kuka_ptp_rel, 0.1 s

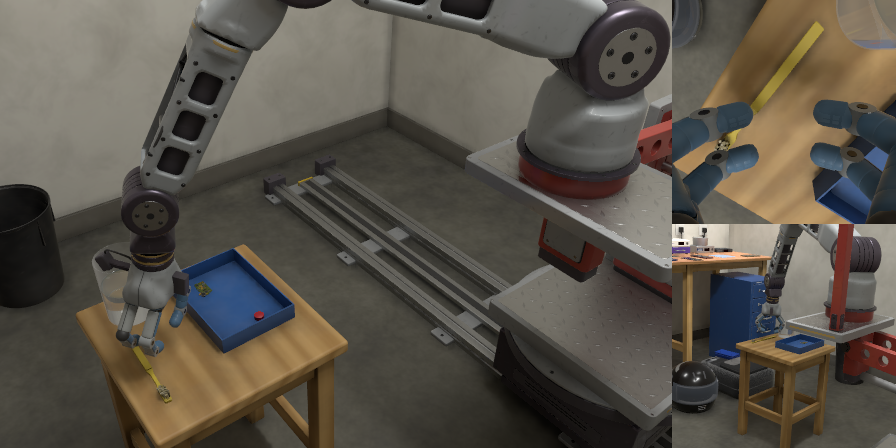R joints 26 67 85 -2 22 117, 901 -284 513, 10 -6 -99, -77 -63 -4, 41, tips 18 -29 131, 18 28 131, -18 28 131, -18 -28 131. Torso joints 262. Camera 1126 491 1255, -49 -66 -57, -80 59 0

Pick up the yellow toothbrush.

PTP_REL {A1 -0.14, A2 0.44, A3 -1.51, A4 0.41, A5 1.68, A6 3.56}
GRIP(37.0)
SET_thumb({thumb_x 0.0, thumb_y -0.9, thumb_z 3.4})
SET_index({index_x 0.0, index_y -3.1, index_z -0.8})
SET_middle({middle_x 0.0, middle_y -2.7, middle_z -0.6})
SET_ring({ring_x 0.0, ring_y 3.0, ring_z -0.8})
